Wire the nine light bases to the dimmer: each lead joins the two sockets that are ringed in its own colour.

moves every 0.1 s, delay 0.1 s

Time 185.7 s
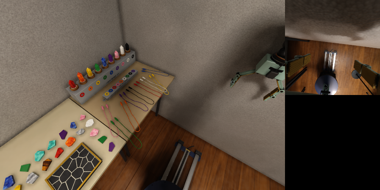C551 R666643375500600500582500442176e613481303 E536551

hold
B500500503
B499500513
B499500525
B498500537
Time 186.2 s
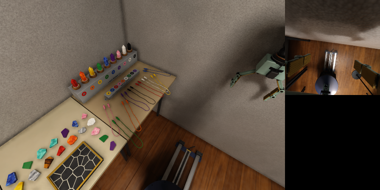C551 R665643375500600500582501442176e614481302 E536551

B498500548
B497500558
B496500566
B496500571
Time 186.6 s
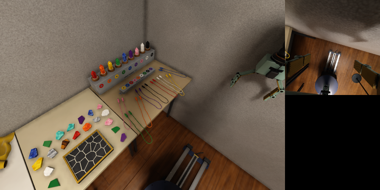C551 R665643375500600500582500442176e613481303 E536551

B496501574
B496502576
B496501575
B497501573
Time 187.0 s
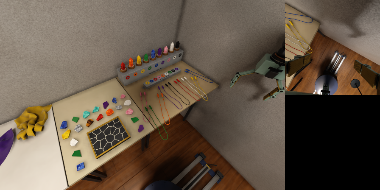C551 R665643375500600499582499442176e616481301 E536551

B497502567
B497501560
B498501552
B499501542
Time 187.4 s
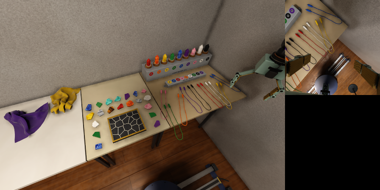C551 R666643375501600499582499442176e615481302 E536551

B499501530
B499501517
hold
hold
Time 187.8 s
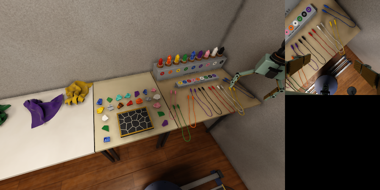C551 R666643375501600499582499442176e613481303 E536551

hold
hold
R500500500500500500500
E488496
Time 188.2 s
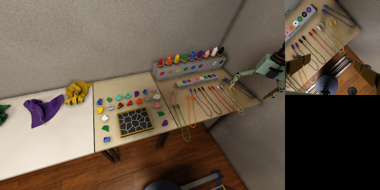C551 R666643375500600500582500442176e613481303 E536551

E462489
E428479
E401471
E388467
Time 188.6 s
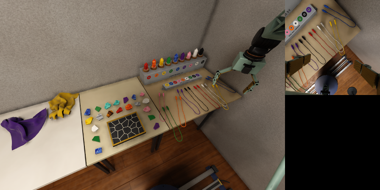C549 R645644395500600500589500454176e603481317 E528549

E394469
E419477
hold
hold
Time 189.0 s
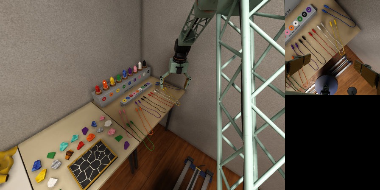C541 R554646444500600500600500500176e552484355 E500541

hold
hold
hold
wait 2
R496501505500501500460
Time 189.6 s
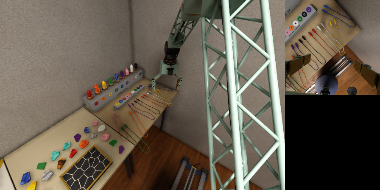C540 R544646446500600500600500504176e546484357 E498540

R491503510500503500460
R487506515499512502460
R484506519498523504460
R484507519497531505460
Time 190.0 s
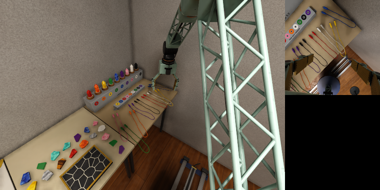C540 R541648450499600499600501496152e545487360 E498540

R484506519498535506460
R486506518498536506460
R486506518498537507460
R485507518498537507460
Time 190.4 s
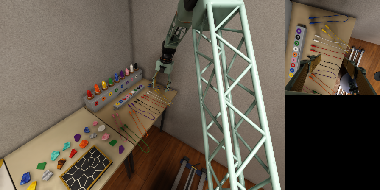C540 R534650458491600497584506447094e545494367 E498540

R485506517499537507460
R485506518499536507460
R486508517498537507471
R486509517498537506500
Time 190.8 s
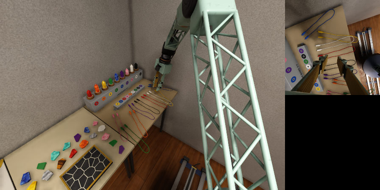C540 R528653465483598500548508413044e546499371 E498540

R485509516499537506500
R486511515499537506500
R488515513498537506500
R489519510499534506500
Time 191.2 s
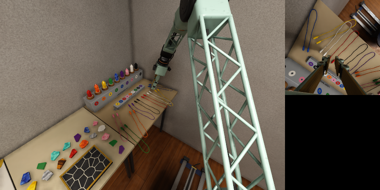C540 R522657472477597508492506400022e545502373 E498540

R492521507499529505500
R496520504500519504500
R499518502501510502500
R501511500
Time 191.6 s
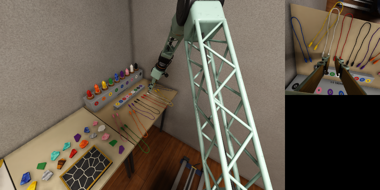C540 R517666476475595516446500416022e543505376 E498540

hold
R500501499
R500500499500500500500
hold
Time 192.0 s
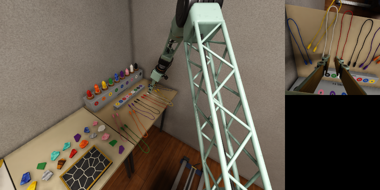C540 R517669476475595518443500418022e543506377 E498540

hold
hold
R499496500500499502500
R498492501501499504500
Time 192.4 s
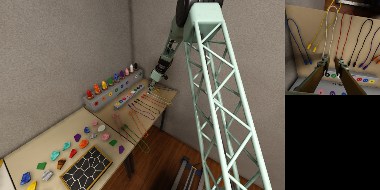C540 R518669476475595518443500418022e543506376 E498540

R494492501502498510500
R489496500503497515500
R488500501505497518500
R486501502507497519500
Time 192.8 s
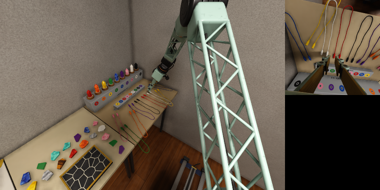C540 R515666476463591519445495417022e547506376 E498540

R487505502508498518500
R490509501509500517500
R492513500510502516500
R496517500511504514500
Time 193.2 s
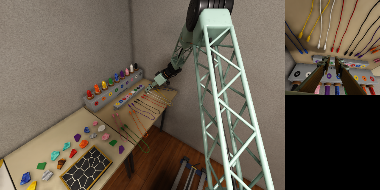C540 R509668476442576527449491414022e555511380 E498540

R498519499512506511500
R499523500511506508500
R497528502509505504500
R495529504506503502500
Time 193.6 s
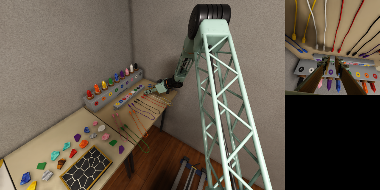C540 R508675476434562541445496417022e560520386 E498540

R494523503
R497514502
R498506500
R499501500
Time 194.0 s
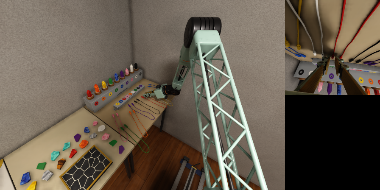C540 R506687478433557548442500419022e559530391 E498540

R500500500
hold
hold
R500500500500500500478
hold
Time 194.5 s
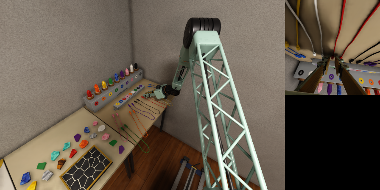C540 R506687478433557548442500419022e559530391 E498540

hold
hold
hold
hold
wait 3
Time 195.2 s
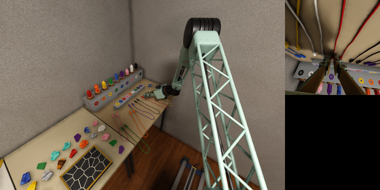C540 R506687478433557548442500419011e559530391 E498540

hold
hold
R501496499
R502490498
R504479497
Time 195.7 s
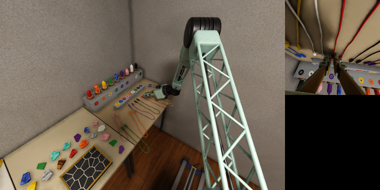C540 R506686477433557548442500419010e559529391 E498540

R506467496
R506458496499496498500
R503455498500490497500
R495461499500484494500
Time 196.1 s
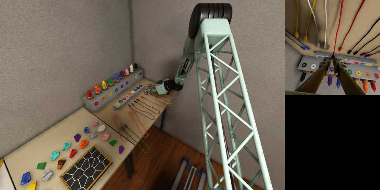C540 R508671476433558546444502417010e560518384 E498540

R487471498499480491500
R479480497498478487500
R476486496499479484500
R474491494499480482500
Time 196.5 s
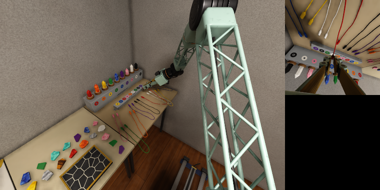C540 R502659474433569525472507404010e557509379 E498540

R472494493500481480500
R471496493500482479500
R470497492501483477500
R470499492502484476500
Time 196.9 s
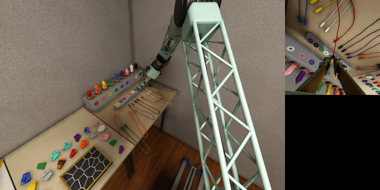C540 R490656471451587508503510401010e541506376 E498540

R469499491504484475500
R469499490506485474500
R468499490507485474500
R468500489508485475500
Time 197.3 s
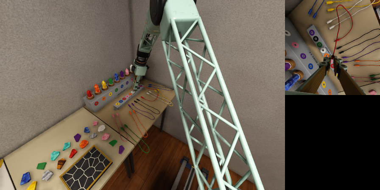C540 R477656467482598506530511405010e520503371 E498540

R469501488510485476500
R470501487511485476500
R470503487511485477500
R470507488512483478500
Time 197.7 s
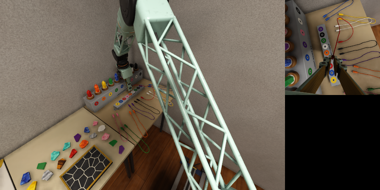C540 R465655463513597519554509416010e497502362 E498540

R471510487512482480500
R471514486511483482500
R474522487509484485500
R482530491505488490500
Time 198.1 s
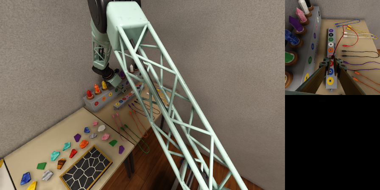C540 R453660457531586540575503434010e477505354 E498540

R491532495502494495500
R497526498
R500517499500499500500
R500508499
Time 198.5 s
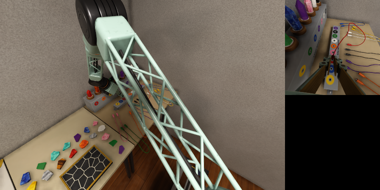C540 R449672456535582546580499441010e467514354 E498540

hold
hold
hold
hold
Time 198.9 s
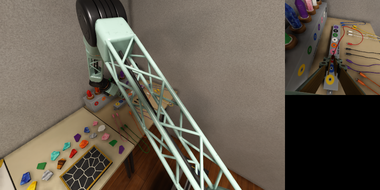C540 R449673455534582546581500441010e467515355 E498540

hold
R500501500
hold
hold
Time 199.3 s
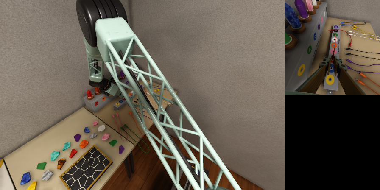C540 R449673455534582546581500441010e467515355 E498540

R501501500
R501504500
R501507499
R500507499
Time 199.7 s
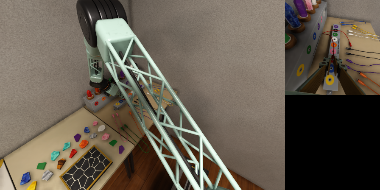C540 R449675455534582546581500441010e467515355 E498540

R500506500
R500507500
R500508500
R500510500
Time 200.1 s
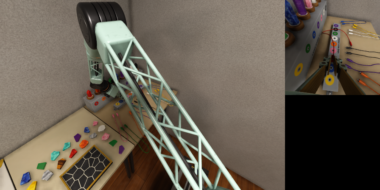C540 R449677455534582546581500441010e466517356 E498540

R500511501499500501500
R500511500
R500513500
hold
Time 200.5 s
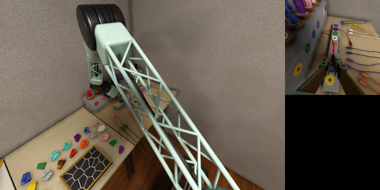C540 R449678456535581547581500441010e465518357 E498540

hold
R501507500
R501503500498500502511
R501502500
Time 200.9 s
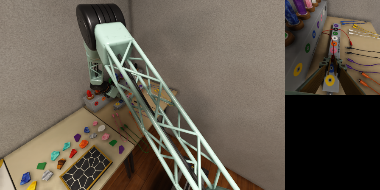C540 R449678455534581547581500441010e465518356 E498540

hold
hold
R500498499499500500500
R498494497
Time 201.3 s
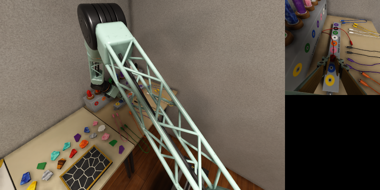C540 R449678455534582546581500441022e466518357 E498540

R496488495
R494475492499500501500
R493465491498500501500
R498463494494498503500
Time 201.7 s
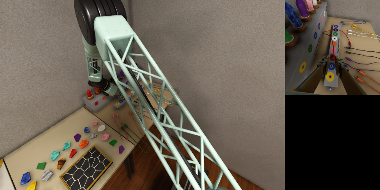C540 R447670453533583546581500441022e467513353 E498540

R505469502491497505500
R519477511488497506500
R528484516487496507500
R534490521486496508500
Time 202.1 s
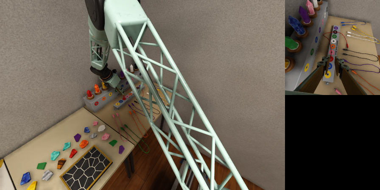C540 R452658454526590536583498445022e476503351 E498540

R537494522486495509500
R538498524485495509500
R541499524485495509500
R543501525485495510500
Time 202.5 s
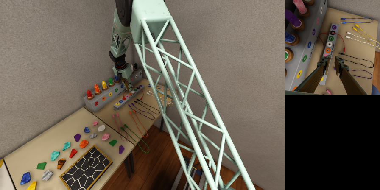C540 R468655464513598517587497452022e494502361 E498540

R545502526484494510500
R543502526485495509500
R539504523488496508500
R529504516493498505500
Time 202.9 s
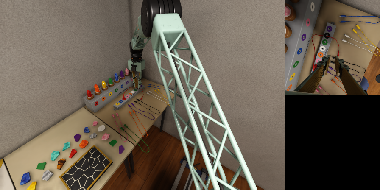C540 R486655475499600494591499459022e512514377 E498540

R519505510497499502500
R509505505
R504504502
hold
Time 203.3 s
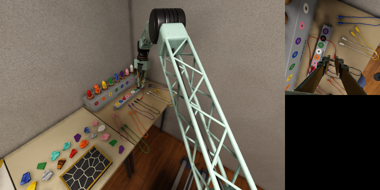C540 R493657479495599489592500461022e520522384 E498540

hold
hold
R501504498
R501510496
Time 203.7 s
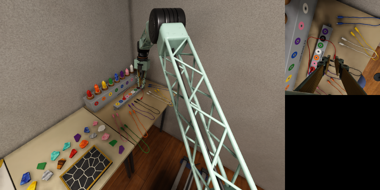C540 R493658479496599490592500461022e519522384 E498540

R502520491
R502529487501500500500
R502536485501501499500
R502539486501501499500
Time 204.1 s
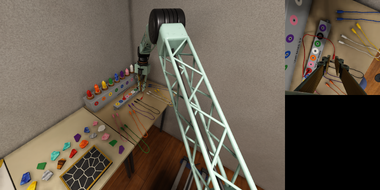C540 R494668474496599490592500461022e519522384 E498540

R502539489
R501535493
R500526497
R500517499
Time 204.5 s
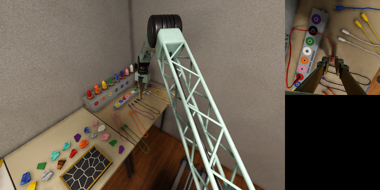C540 R495684470496600491592500460022e518527386 E498540

R500508499
R500503500
R500500500
hold
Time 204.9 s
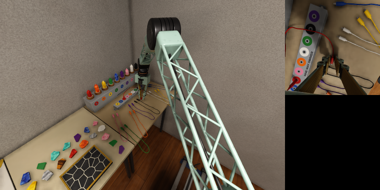C540 R495687470496600491592500460022e518529388 E498540

hold
R500500500500500500478
hold
hold
hold
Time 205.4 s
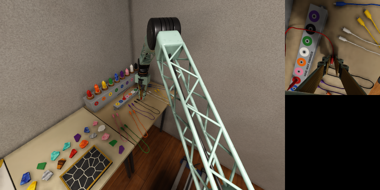C540 R495687470496600491592500460014e518529388 E498540

hold
hold
R500499500
R500494500
R500487500
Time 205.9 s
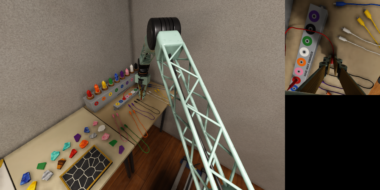C540 R495687470496600491592500460011e518529387 E498540

R500474501
R500464501
R500458500
R500458500
